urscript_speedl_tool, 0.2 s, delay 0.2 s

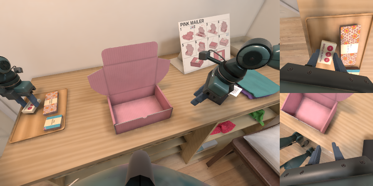R 205 349 327, -33 93 17, 49 1 87, 36. L -503 463 393, 0 100 -1, 100 0 4, 44. Base. Head 0 45. Camera 504, 0 70 71, 100 0 0

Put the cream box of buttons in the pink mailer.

speedl(in_tool([0.000, 0.000, 0.000, 0.00, 0.00, 0.00]), a=5) # right
rq_move(171) # right
speedl(in_tool([-0.135, 0.243, -0.056, 0.01, -0.02, -0.16]), a=5) # left
rq_move(158) # left
set_base([0.000, 0.000, 0.00])
set_head([0.00, 0.00])
